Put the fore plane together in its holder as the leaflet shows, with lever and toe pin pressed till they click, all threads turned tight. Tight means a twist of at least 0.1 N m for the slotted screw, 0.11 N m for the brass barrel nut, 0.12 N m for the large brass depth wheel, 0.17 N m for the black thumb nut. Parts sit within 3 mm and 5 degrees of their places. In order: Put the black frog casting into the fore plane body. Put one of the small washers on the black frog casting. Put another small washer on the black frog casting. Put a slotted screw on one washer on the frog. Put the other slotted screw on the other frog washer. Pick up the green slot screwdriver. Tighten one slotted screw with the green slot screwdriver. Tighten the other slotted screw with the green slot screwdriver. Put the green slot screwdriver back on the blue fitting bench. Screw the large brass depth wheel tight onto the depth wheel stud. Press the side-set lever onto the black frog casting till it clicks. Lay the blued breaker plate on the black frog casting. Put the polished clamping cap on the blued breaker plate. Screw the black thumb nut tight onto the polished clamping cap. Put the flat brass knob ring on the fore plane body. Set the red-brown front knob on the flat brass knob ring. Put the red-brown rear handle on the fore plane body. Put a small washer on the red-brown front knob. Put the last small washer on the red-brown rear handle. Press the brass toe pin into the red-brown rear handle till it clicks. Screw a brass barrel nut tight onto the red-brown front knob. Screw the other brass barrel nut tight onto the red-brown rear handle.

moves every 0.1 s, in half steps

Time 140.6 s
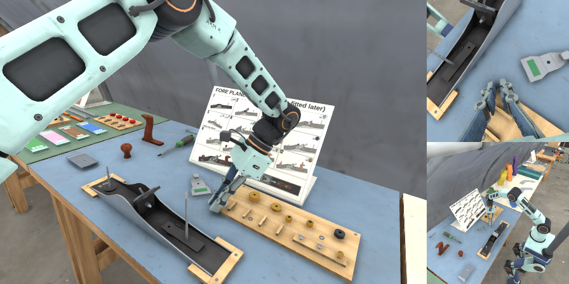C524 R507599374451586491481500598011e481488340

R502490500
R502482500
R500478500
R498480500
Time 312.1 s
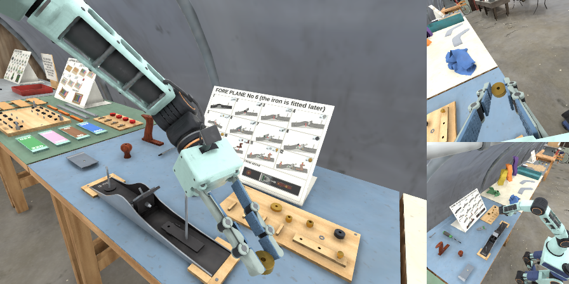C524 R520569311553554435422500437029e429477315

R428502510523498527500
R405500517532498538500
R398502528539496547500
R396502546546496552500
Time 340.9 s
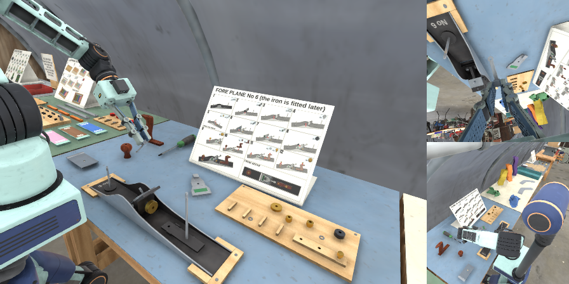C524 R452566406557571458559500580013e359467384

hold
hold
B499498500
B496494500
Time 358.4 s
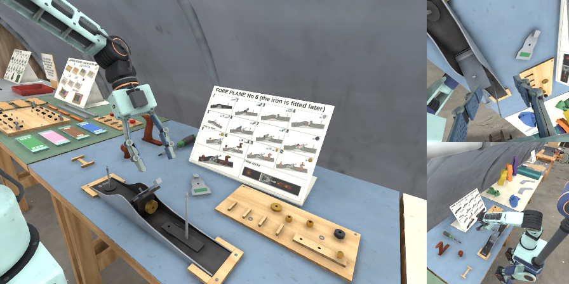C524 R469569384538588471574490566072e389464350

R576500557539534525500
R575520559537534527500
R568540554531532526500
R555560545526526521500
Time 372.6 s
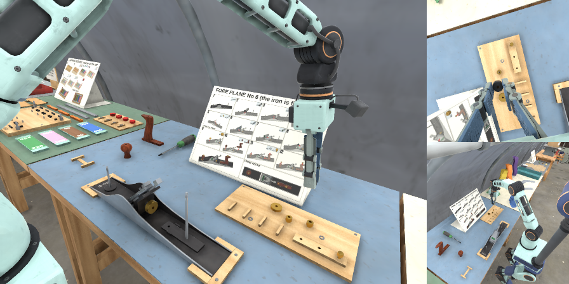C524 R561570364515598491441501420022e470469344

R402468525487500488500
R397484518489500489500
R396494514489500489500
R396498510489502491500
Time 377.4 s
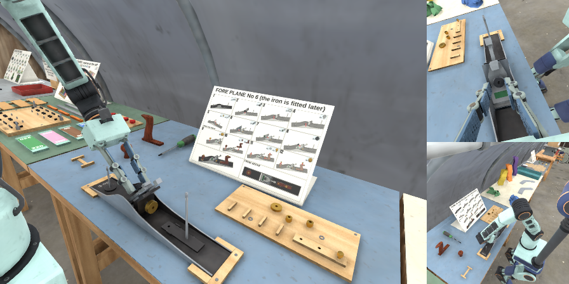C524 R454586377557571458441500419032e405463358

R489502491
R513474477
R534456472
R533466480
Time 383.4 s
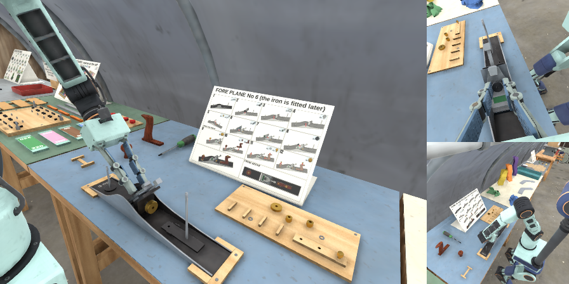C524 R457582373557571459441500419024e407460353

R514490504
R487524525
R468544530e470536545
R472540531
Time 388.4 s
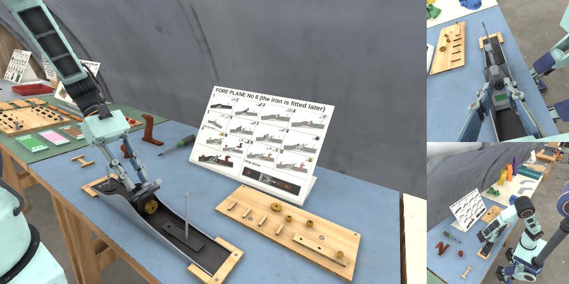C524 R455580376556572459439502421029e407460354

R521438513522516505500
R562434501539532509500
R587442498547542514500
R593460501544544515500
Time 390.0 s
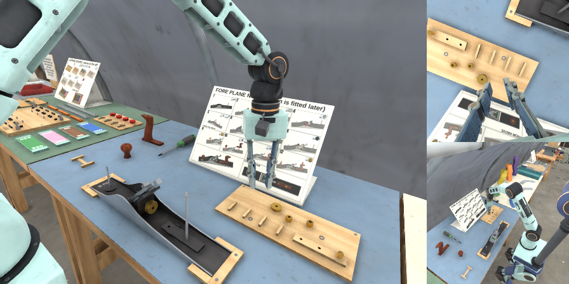C524 R538583378505600496400505502029e461468351

R580526502511520509500
R558520503507514507500
R530510504506506503500
hold
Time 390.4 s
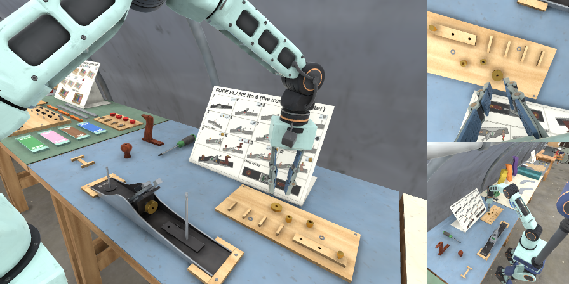C524 R549586378500600500401500511029e474478351

R498500502
hold
R500500502500500500500
hold
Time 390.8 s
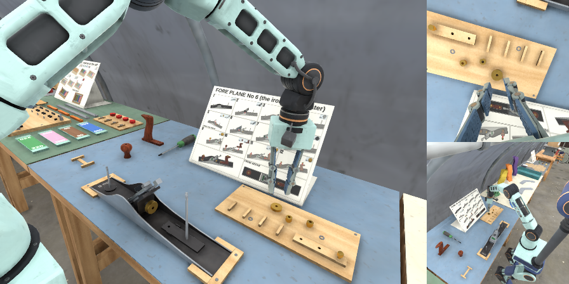C524 R549586378500600501401500511029e474477351

R500510498500500500516
R499526494
R499536490
R497540488
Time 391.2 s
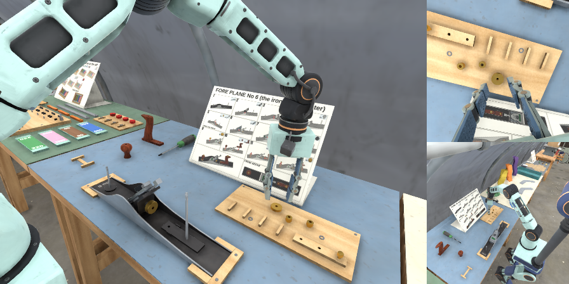C524 R549592376500600501401500511045e475479351

R499538492498502500500
R500534496
R500522498500500500500
R500510498
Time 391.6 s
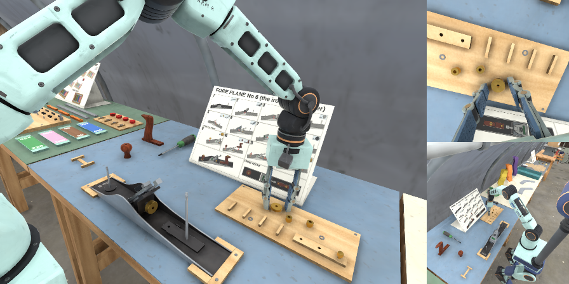C524 R549598375500600500401500511045e477482352

hold
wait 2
R500498500500500500460
R500500500500500500460
R500500500500500500460
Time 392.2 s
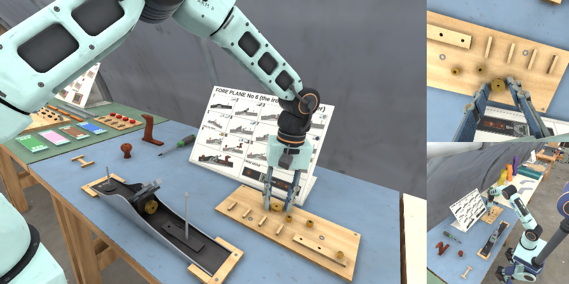C524 R549598376500600500401500511039e478482352

R500500500500500500461
hold
hold
R496486502
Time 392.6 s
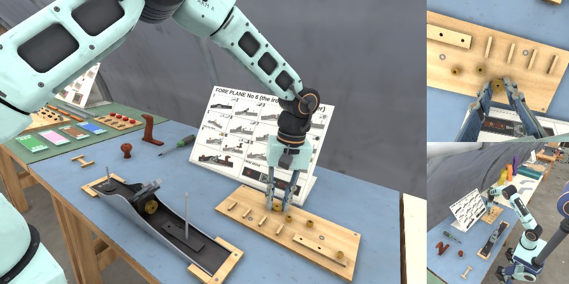C524 R549598376500600500401500511029e478482352

R490462501
R473438503500502500500e462460495
R453424504e446448494
R432424510500502500500
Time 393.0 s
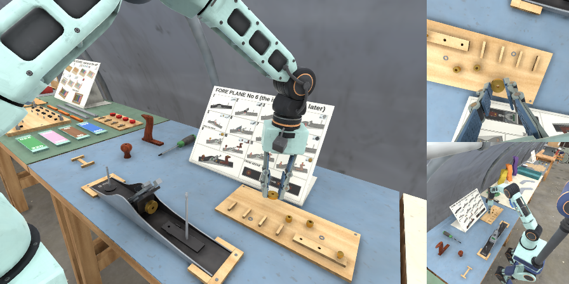C524 R545588376500600501401500512029e470473351

R414444510498504502500
R402462512498506502500
R398472514
R394474513500504502500
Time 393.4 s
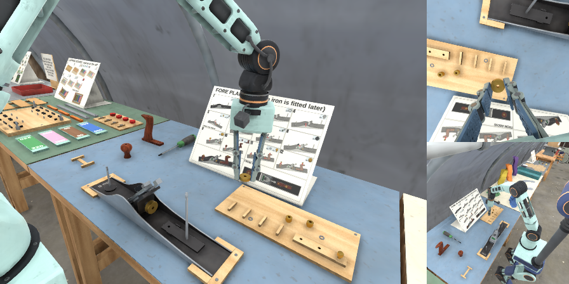C524 R522576379501600500401501515028e453461346

R394474513500504504500
R396476514498504504500
R397478516498504502500
R393480515500506502500
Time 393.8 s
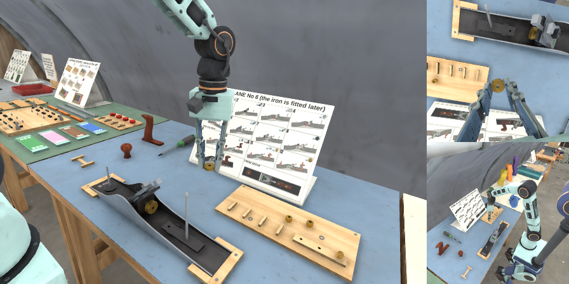C524 R499571382501600500402501519028e439453338

R395486518500506502500
R395494520500506502500
R394500524500506502500
R394506526500508502500
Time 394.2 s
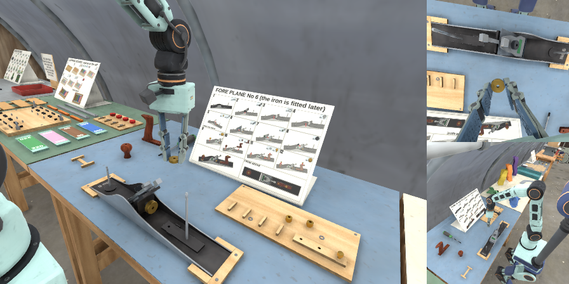C524 R476569386501600500403501524028e430448329

R398514528498508502500
R396518530500508502500
R398518528500510502500
R398516528500510502500
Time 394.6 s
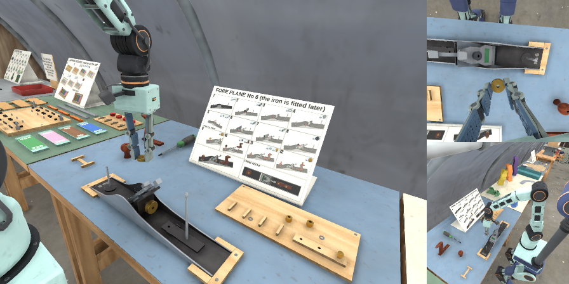C524 R456572392501600500404501529028e425448329

R398518528500508502500
R408516525502508502500e472504517
R429512520502506502500e474504515
R456508513500504502500e487504509
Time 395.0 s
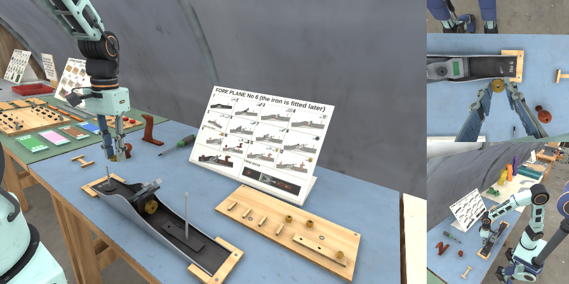C524 R433576398500600500407500536028e420449332

R483504506e498502504
hold
hold
hold
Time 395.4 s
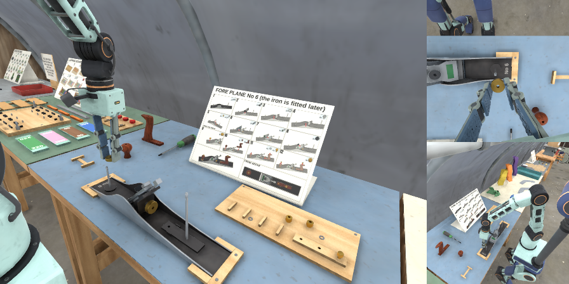C524 R431576399500600500407500537028e419449333

R494506483
R490512469
R491514475502500498500
R497516490
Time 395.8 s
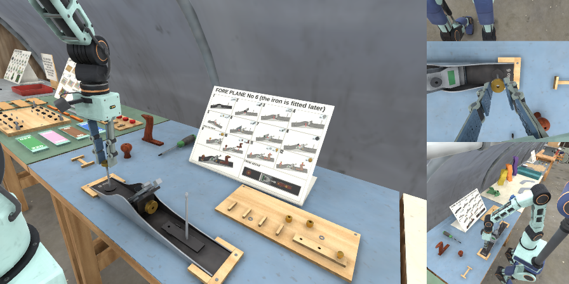C524 R429579394500600501407500537028e419448330

R500514498
R500510500
R500506500
hold
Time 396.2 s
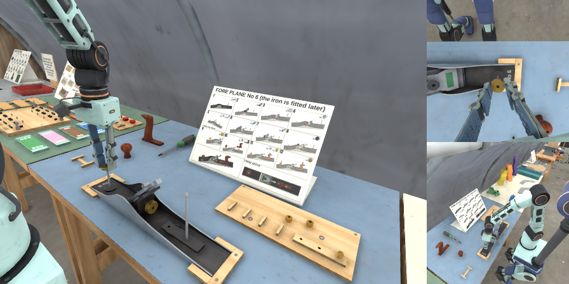C524 R429581394500600500407500537028e419449332

hold
hold
R500518500
R500538500
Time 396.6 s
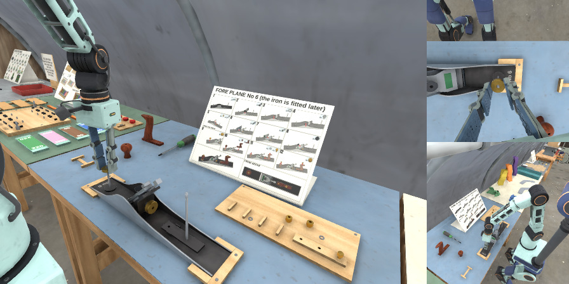C524 R429583394500600500407500537028e419449333

R500546500
R500546500
R500544500
R500540500
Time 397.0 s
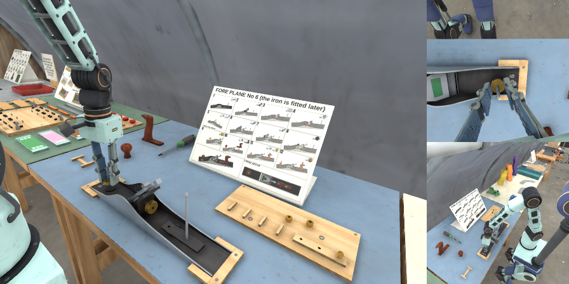C524 R429594394500600500407500537028e418453342

R500530498
R500518500
hold
hold
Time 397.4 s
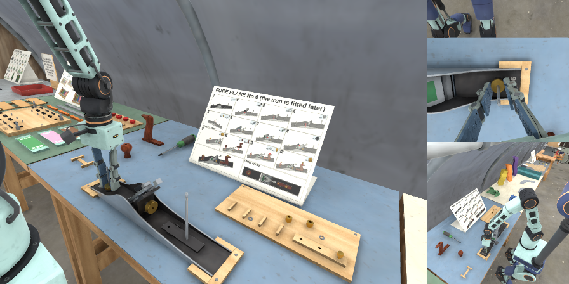C524 R429598394500600500407500537028e418454346

hold
R500500500500500500510
hold
hold
hold
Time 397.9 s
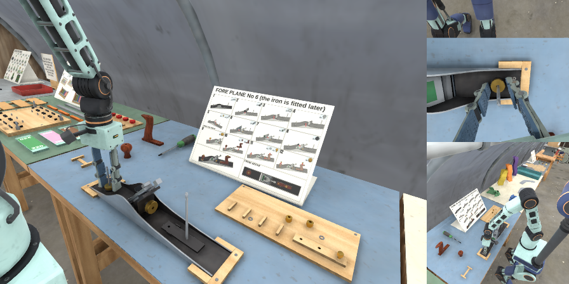C524 R429598394500600501407500537038e418454346

hold
hold
R500470500
R500438500
R500420500
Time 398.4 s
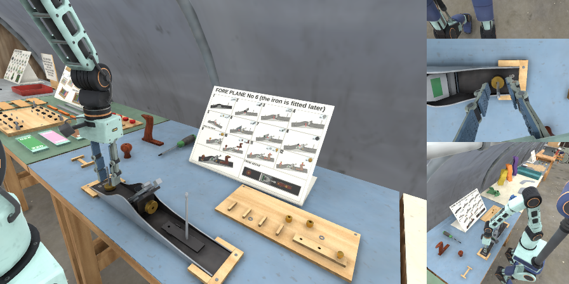C524 R429591394500600501407500537038e418452340

R500418502
R499416510
R497420524498502500500
R497450560498506500500
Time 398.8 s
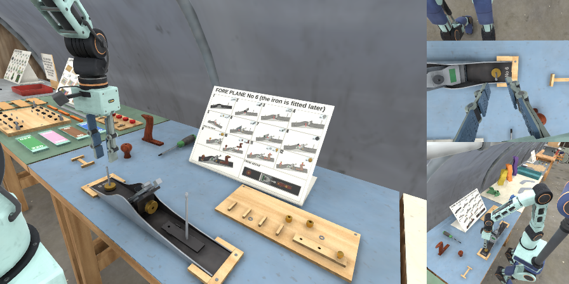C524 R429574395500600501407500537038e420448327

R495486592498508500500
R495502610498508500500
R495502610500508500500
R495504606502508500500e482542582
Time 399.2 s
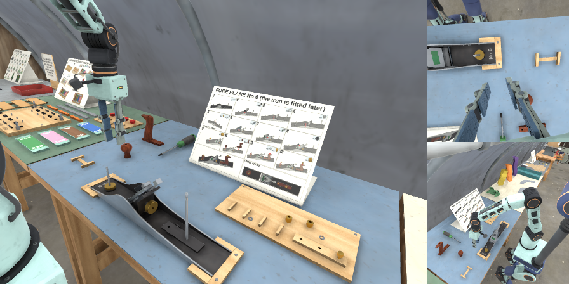C524 R428570418501600499410501543038e417454345

R493510606502508500500
R493516606502508500500
R496524602502508500500
R496526582502506500500
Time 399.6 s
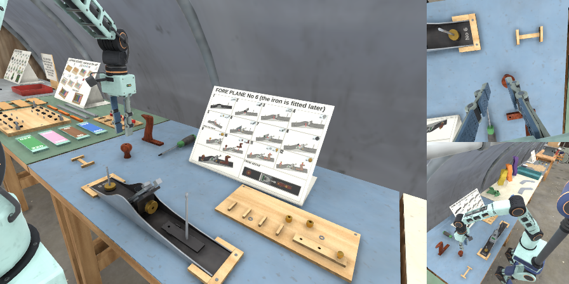C524 R426574441501600499413501549038e414466363

R497522558502506500500
R498512530
hold
hold
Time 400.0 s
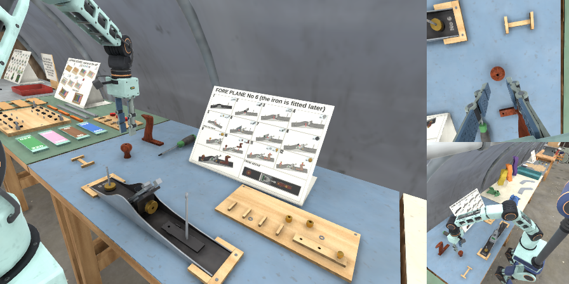C524 R426577449501600499414501551038e414472369

hold
R496516498502500500524
R493532493
R493540489
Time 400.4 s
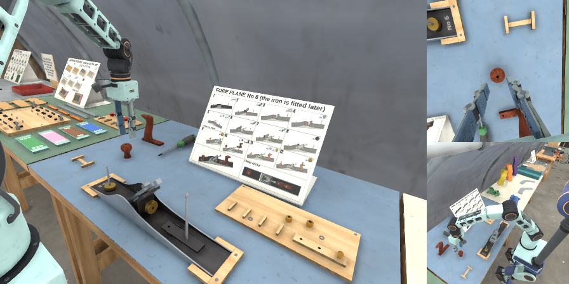C524 R425580448500600500414500551048e414472369

R493538491
R495540493
R496538498
R500536500
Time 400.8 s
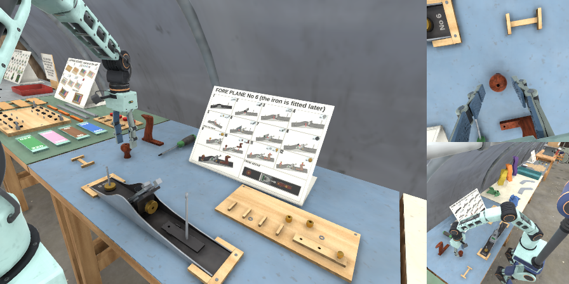C524 R424589447500600500414500551062e413474372

R500532500
R500520500
hold
hold
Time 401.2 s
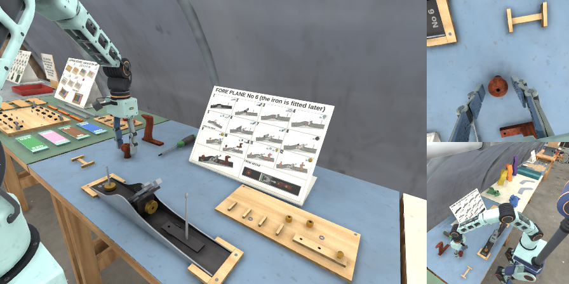C524 R424594447500600500414500551062e413476373

hold
R502500500500500502460
R500500500500500502460
R500500500500500500460
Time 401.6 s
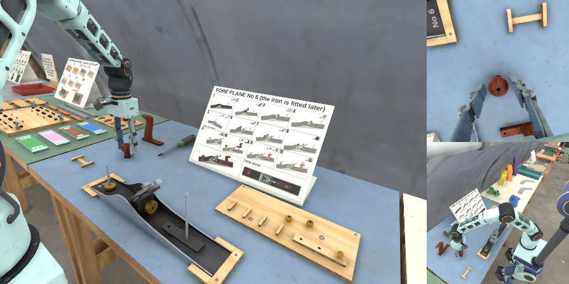C524 R424594447499600500414499551051e414476373

R500500500500500500460
R502500500500500500460
R500500500500500500490
R500500500500500500490
R500500500500500500490
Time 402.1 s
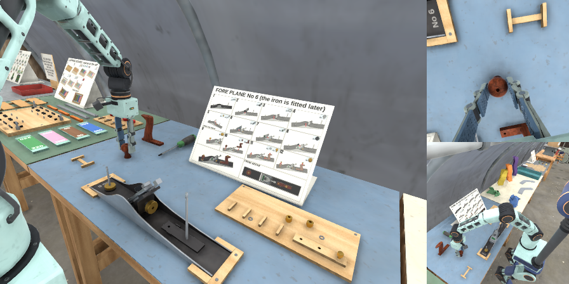C524 R424594447500600500414500551041e413476373

R500486498
R501464492
R502440482
R504420470500498500500
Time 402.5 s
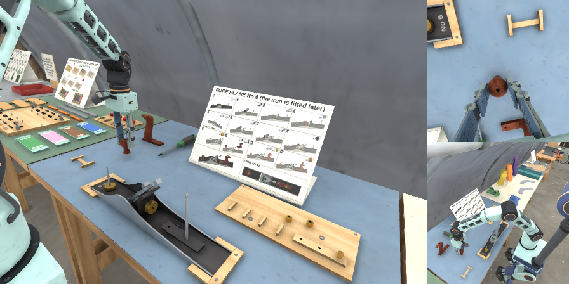C524 R425586445500600501414499551041e414472369

R505412458
R506414450500498500500
R507426438498496500500
R510442421
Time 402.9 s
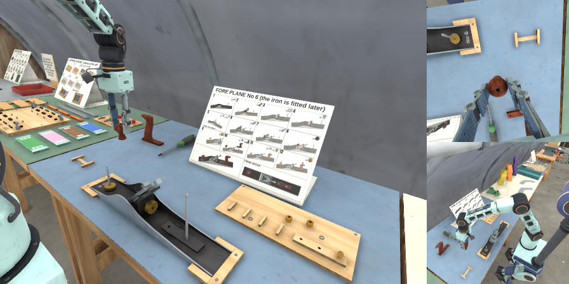C524 R426570436500600502413499549041e415460354

R513466407498496500500
R514490403498496500500
R514508399498496500500
R512520403498496500500
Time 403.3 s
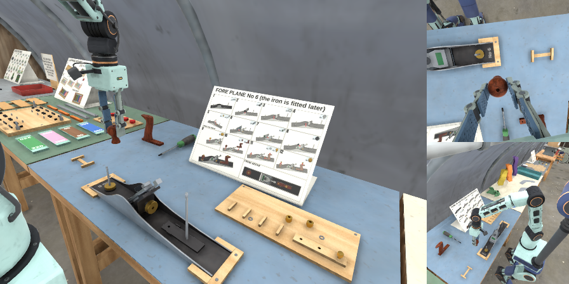C524 R429564413500600502411499546041e419450336

R510524415498496500500
R508524434
R507518461
R504508484
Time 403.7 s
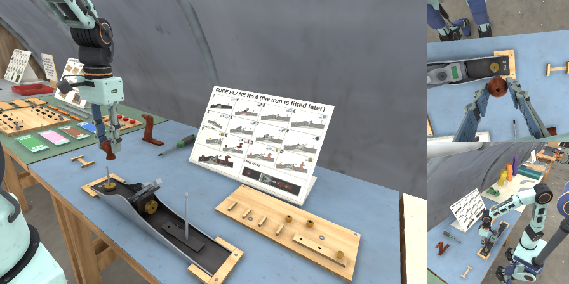C524 R431569399500600501411499545041e421447327

hold
hold
R491508487498498500500
R485516474
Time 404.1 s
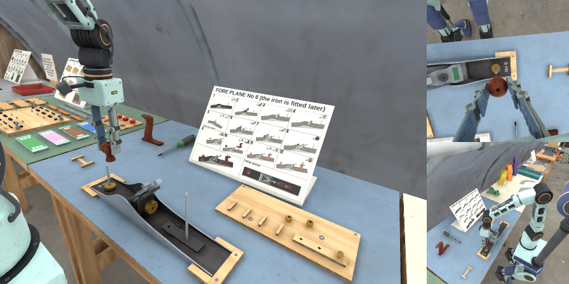C524 R431570398500600500411499545041e421447327

R488516480
R497514494
R500514500
R500512500
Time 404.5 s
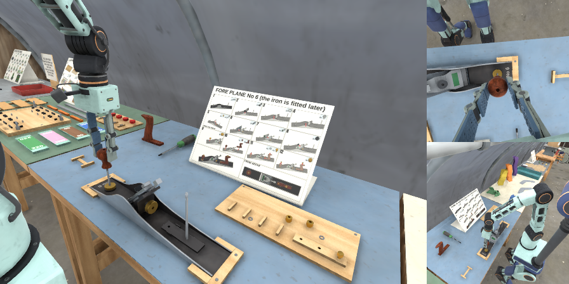C524 R429573394500600500410500544041e420447327

hold
hold
R500500500
hold
R500502500
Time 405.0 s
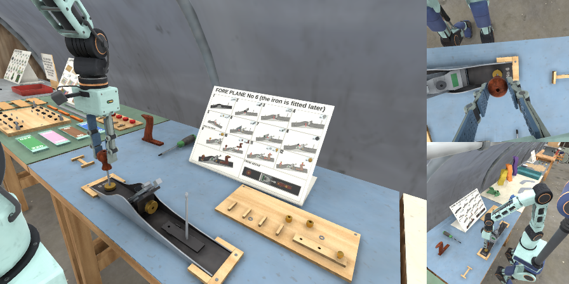C524 R429574394500600500410500544041e420448327

R500516500
R500534500
R500542500
R500540500e488510531
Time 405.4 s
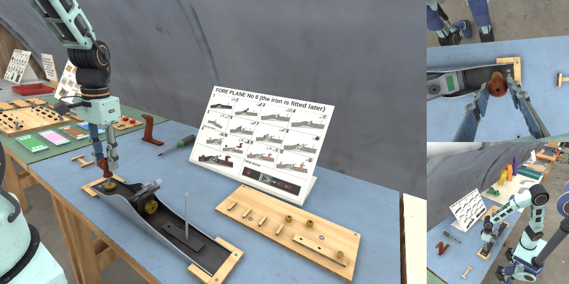C524 R429582394500600500410500544041e420449332

R502538498
R500534500
R500524500
R500516500
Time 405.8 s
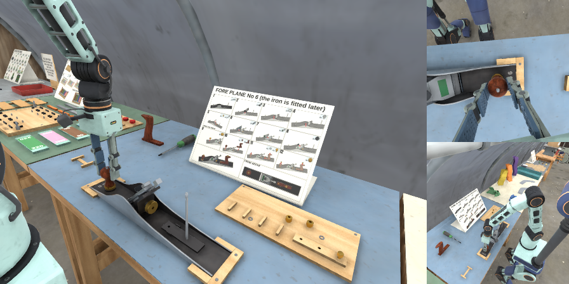C524 R429588394500600500410500544041e418451338

hold
hold
R500500500500502500515
hold
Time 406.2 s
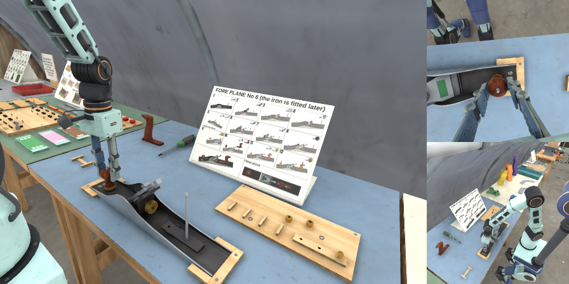C524 R429589394499600500411500545043e418451339

hold
hold
hold
hold
R500472500
